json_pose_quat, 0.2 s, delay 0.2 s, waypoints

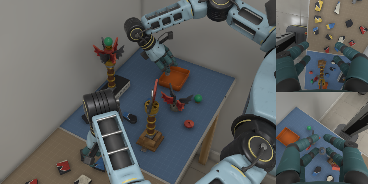R 453 -182 338, -51 -39 -77, -61 80 0, 8, tips 18 -14 130, 19 11 129, -19 15 131, -19 -14 131. L 403 330 370, 0 0 -100, 99 15 0, 56, tips 18 36 131, 19 -36 131, -19 -36 131, -19 36 131. Base. Camera 75 723 1107, 37 -63 -68, -87 -50 0
{"right": {"position": [0.453, -0.182, 0.338], "rotation": [0.320, 0.300, -0.892, 0.110], "gripper": 0.008, "thumb": [0.018, -0.014, 0.130], "index": [0.019, 0.011, 0.129], "middle": [-0.019, 0.015, 0.131], "ring": [-0.019, -0.014, 0.131]}, "left": {"position": [0.403, 0.330, 0.370], "rotation": [0.000, 0.651, 0.759, -0.001], "gripper": 0.056, "thumb": [0.018, 0.036, 0.131], "index": [0.019, -0.036, 0.131], "middle": [-0.019, -0.036, 0.131], "ring": [-0.019, 0.036, 0.131]}, "base": [0.000, 0.000, 0.000]}

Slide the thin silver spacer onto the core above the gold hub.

{"right": {"position": [0.464, -0.061, 0.368], "rotation": [0.280, 0.537, -0.771, 0.197], "thumb": [0.018, -0.013, 0.129], "middle": [-0.019, 0.009, 0.129], "ring": [-0.019, -0.008, 0.129]}, "left": {"position": [0.403, 0.329, 0.371], "rotation": [-0.001, 0.651, 0.759, -0.002], "thumb": [0.018, 0.037, 0.131], "index": [0.019, -0.037, 0.131], "middle": [-0.019, -0.035, 0.131], "ring": [-0.019, 0.035, 0.131]}}
